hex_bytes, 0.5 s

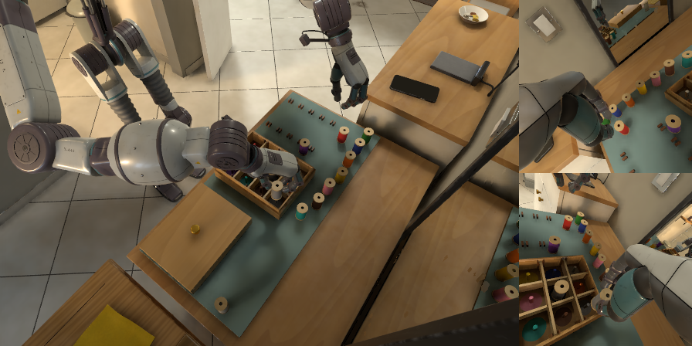R 39 760 431, -1 100 0, 99 1 11, 23, tips 22 36 153, 30 80 154, 6 80 154. L 244 715 696, -1 100 0, -68 -1 73, 13, tips 21 -42 153, 30 -74 154, 6 -75 154. Camera 899, -1 85 52, 100 1 0

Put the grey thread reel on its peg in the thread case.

84081183D7FA81D7DBED7800800800800800800800800800800800800800800800E57800800800800800800800800800
